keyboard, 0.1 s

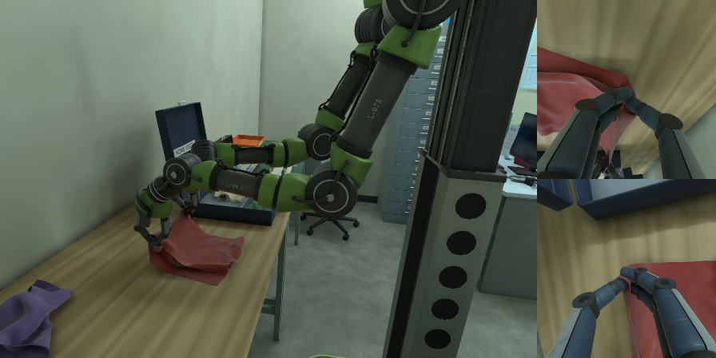R -246 445 1010, -4 94 33, 96 12 -24, 0, tips 0 -3 145, 12 0 145, -12 3 147. L -284 444 793, -12 98 18, -99 -13 3, 0, tips 0 5 145, 12 -2 146, -12 -2 147. Base. Camera 1356, 1 31 95, 100 -5 0

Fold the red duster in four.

R> a8 f7 w3 L> a8 f7 w3 j1
